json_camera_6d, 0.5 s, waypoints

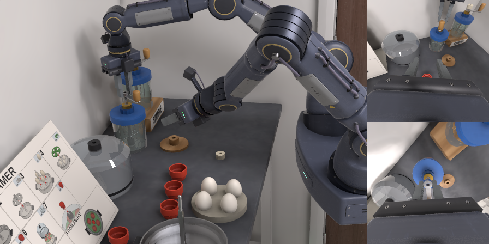R -175 -92 1831, 7 88 46, 78 -33 52, 22. L -28 -13 1640, -61 25 75, 65 -39 65, 46. Base. Camera 951, -7 -88 -47
{"right": {"position": [-0.175, -0.092, 1.831], "rotation": [-0.618, -0.329, 0.714, 0.783, -0.334, 0.524], "gripper": 0.022}, "left": {"position": [-0.028, -0.013, 1.640], "rotation": [-0.458, -0.886, -0.076, 0.649, -0.391, 0.653], "gripper": 0.046}, "base": [0.000, 0.000, 0.000]}

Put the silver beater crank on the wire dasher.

{"right": {"position": [-0.174, -0.080, 1.837], "rotation": [-0.619, -0.328, 0.714, 0.783, -0.335, 0.525], "gripper": 0.000}, "left": {"position": [-0.028, -0.013, 1.640], "rotation": [-0.458, -0.886, -0.076, 0.649, -0.391, 0.653], "gripper": 0.046}, "base": [0.000, 0.000, -0.001]}
